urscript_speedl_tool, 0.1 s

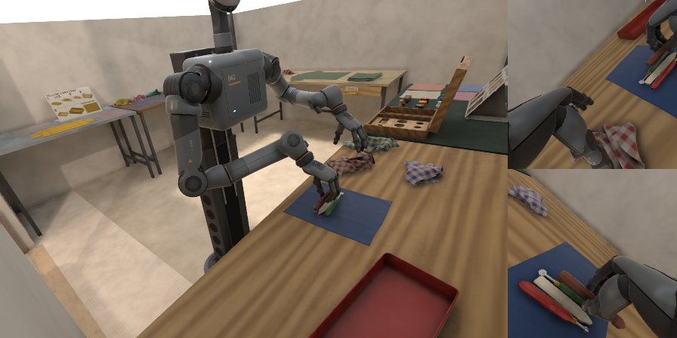R 199 512 722, 9 99 -5, 82 -11 -57, 14, tips 17 28 124, 25 59 125, 6 58 125, -13 57 121. L 346 455 983, -1 100 -1, -62 0 79, 96, tips 17 13 122, 29 -106 123, 6 -107 125, -18 -107 121. Base. Camera 1379, -5 47 88, 99 11 0

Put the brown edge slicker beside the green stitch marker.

speedl(in_tool([0.090, -0.011, 0.022, -0.03, -0.03, -0.03]), a=5) # right
rq_move(254) # right
set_thumb([0.000, 0.000, 0.000]) # right
set_index([0.000, 0.000, 0.000]) # right
set_middle([0.000, 0.000, 0.000]) # right
set_ring([0.000, 0.000, 0.000]) # right
speedl(in_tool([0.000, 0.000, 0.000, 0.00, 0.00, 0.00]), a=5) # left
rq_move(0) # left
set_thumb([0.000, 0.000, 0.000]) # left
set_index([0.000, 0.000, 0.000]) # left
set_middle([0.000, 0.000, 0.000]) # left
set_ring([0.000, 0.000, 0.000]) # left
set_base([0.000, 0.000, 0.00])
